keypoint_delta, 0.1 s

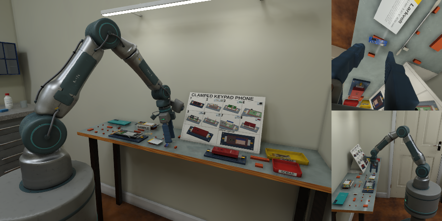R 34 356 961, 23 97 6, 26 -12 96, 52. Base. Camera 405, 0 22 98, 100 -1 0

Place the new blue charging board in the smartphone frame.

R499508500500501499499501500 B500500500
